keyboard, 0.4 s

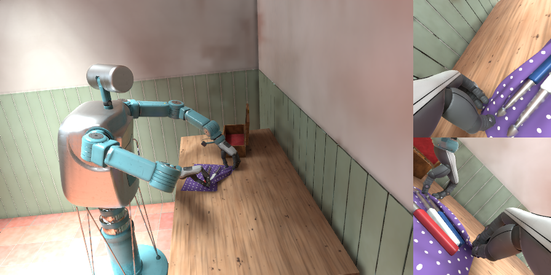R -69 758 1249, 56 83 2, 83 -56 3, 0, tips 14 39 125, 21 50 125, 4 48 126. L 54 781 1435, 0 100 0, -86 0 51, 23, tips 15 -27 124, 21 -65 126, 4 -65 125. Base. Camera 796, -4 39 92, 100 9 0

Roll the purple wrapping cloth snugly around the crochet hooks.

L> a3 f1 w2 x13 thumb 0 -3 0 index 0 5 0 middle 0 5 0
